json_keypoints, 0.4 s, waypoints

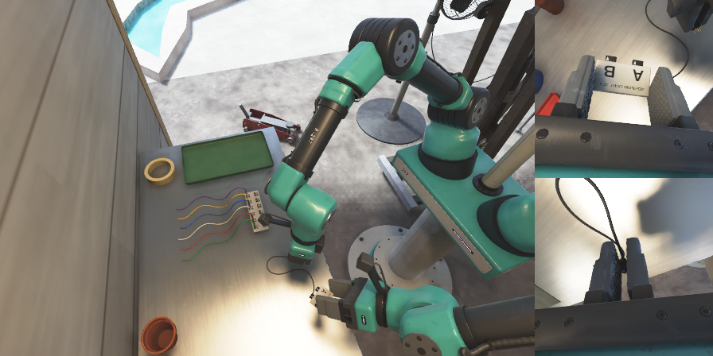R 669 33 63, 16 8 -98, -53 -83 -16, 10. L 658 162 135, 66 -56 -49, -75 -43 -51, 54. Camera 823 278 774, -19 -57 -80, -94 34 -2
{"right": {"points": [650.0, 22.9, 180.6, 677.1, 45.2, 64.9, 661.3, 20.3, 60.3]}, "left": {"points": [578.4, 230.2, 194.7, 630.3, 146.5, 116.7, 685.4, 178.4, 154.1]}}

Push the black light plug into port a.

{"right": {"points": [647.3, 52.0, 217.5, 700.4, 84.0, 114.3, 685.7, 73.2, 105.3]}, "left": {"points": [578.5, 230.1, 194.6, 634.1, 148.5, 119.3, 681.8, 176.2, 151.6]}}
